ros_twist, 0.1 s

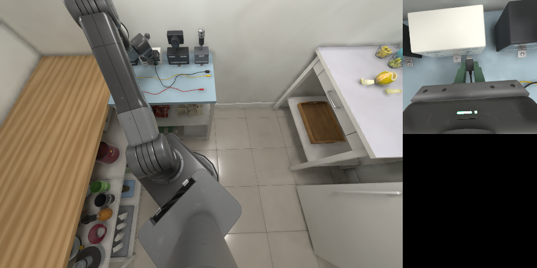R 661 -393 55, 34 -32 -88, -69 -73 0, 17. Base. Camera -127 -43 720, 27 -27 -93, -71 -70 0

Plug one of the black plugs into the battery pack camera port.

twist: {linear: {x: 0.019, y: -0.016, z: -0.001}, angular: {x: -0.10, y: -0.10, z: -0.01}}
gripper: {position: 0.000}
cmd_vel: {linear: {x: 0.000, y: 0.000}, angular: {z: 0.00}}
